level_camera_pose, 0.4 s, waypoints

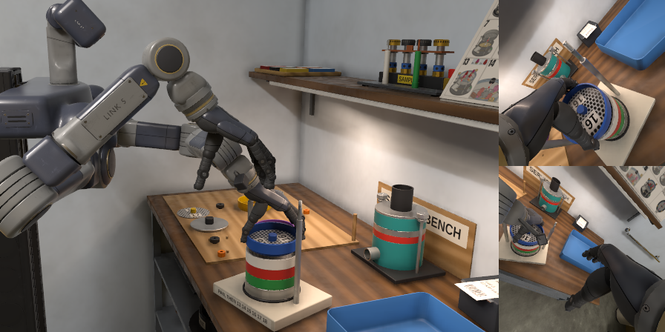R -25 234 846, 0 100 0, 97 0 25, 96, tips 15 -12 123, 21 106 124, 4 106 125, -13 107 122, -28 104 102. L 60 430 1078, 0 100 7, -99 2 -16, 96, tips 15 18 120, 22 -114 119, 4 -113 122, -12 -110 120, -28 -105 102. Base. Camera 589, 0 24 97, 100 -2 0
R494559461500600500597500525096t500500500i500500500m500500500r500500500l500500500 L515607520500600507401502484096t500500500i500500500m500500500r500500500l500500500 B500500500

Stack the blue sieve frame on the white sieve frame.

R494558462500600500597500525096 L515610519501600505401501484096t496478504i498520506m501516503r501511503l500499500
